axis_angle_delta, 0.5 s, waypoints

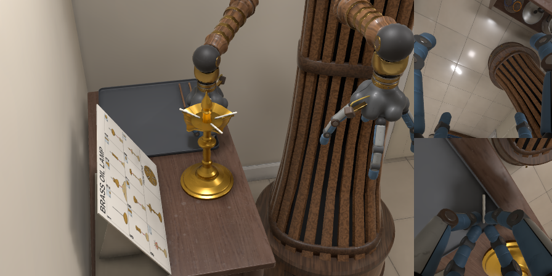R 258 -465 50, -1 0 -100, 89 45 -1, 15, tips 0 -17 179, 17 0 179, 0 17 179, -17 0 179. L 533 -13 289, 0 0 -100, 0 -100 0, 195, tips 0 110 179, 110 0 179, 0 -110 179, -110 0 179. Base. Camera 1589 -261 1134, -76 -12 -63, -15 99 0

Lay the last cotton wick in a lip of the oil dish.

right position: 0.0 0.0 -2.9; rotation: -0.56 -0.83 -0.05 0.6; thumb: 0.0 0.1 0.0; index: 0.0 0.0 0.0; middle: 0.0 0.0 0.0; ring: 0.0 0.0 0.0
left position: 0.0 0.0 0.0; rotation: -0.75 -0.65 0.12 0.1
base: 0.0 0.0 0.0
